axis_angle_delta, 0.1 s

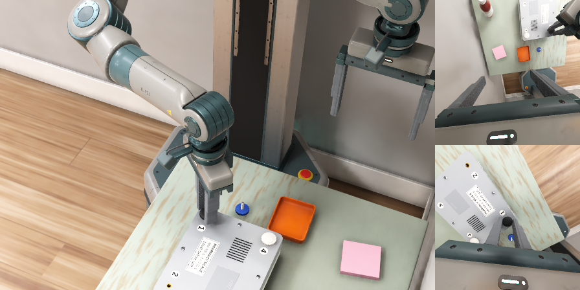R 610 168 84, 0 0 -100, -68 -73 0, 29. L 483 428 331, 0 0 -100, 0 -100 0, 128. Camera 1423 528 1212, -63 -27 -73, -40 91 2

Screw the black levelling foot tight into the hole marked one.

right position: 0.0 0.0 0.0; rotation: 0.00 0.00 -1.00 37.5; gripper: 2.5
left position: 0.0 0.0 0.0; rotation: 0.65 -0.76 0.03 0.1
